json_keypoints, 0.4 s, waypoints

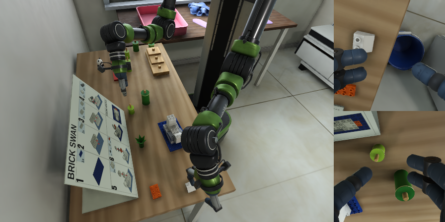R 579 -62 890, -1 -1 -100, -51 -86 1, 42, tips 0 -30 145, 12 29 147, -12 29 146. L 648 458 827, 0 0 -100, 26 97 0, 49, tips 0 34 130, 12 -32 131, -12 -32 131. Base. Camera 873 511 1464, -46 -46 -76, -73 69 2
{"right": {"points": [579.9, -61.8, 1010.2, 594.9, -35.8, 889.9, 563.7, -89.1, 890.4], "thumb": [0.0, -29.8, 145.4], "index": [11.5, 29.0, 146.5], "middle": [-11.5, 29.2, 146.3]}, "left": {"points": [648.1, 458.0, 947.4, 657.0, 490.9, 827.4, 639.0, 424.8, 827.5], "thumb": [0.0, 33.5, 130.1], "index": [11.5, -31.7, 131.5], "middle": [-11.5, -32.4, 131.1]}, "base": [0.0, 0.0, 0.000]}

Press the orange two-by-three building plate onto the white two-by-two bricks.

{"right": {"points": [578.5, -62.9, 1011.1, 593.5, -36.8, 890.9, 562.3, -90.1, 891.4], "thumb": [0.0, -29.6, 145.4], "middle": [-11.5, 29.3, 146.3]}, "left": {"points": [646.9, 457.0, 948.9, 655.7, 490.2, 828.9, 637.8, 423.9, 828.9], "thumb": [0.0, 33.8, 130.2], "index": [11.5, -32.0, 131.6], "middle": [-11.5, -32.1, 131.8]}, "base": [42.6, -31.5, -0.134]}
